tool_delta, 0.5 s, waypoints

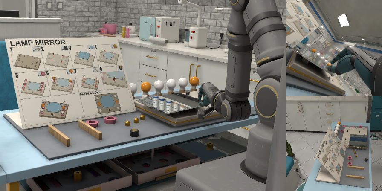R 199 291 1137, -18 62 77, -14 -79 60, 1, tips 13 29 104, 13 48 105, 5 37 62. Base. Camera 1234, 1 24 97, 100 -4 0

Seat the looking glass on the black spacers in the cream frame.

R501483522472528484503t500498501i500503501m500500501 B500500500
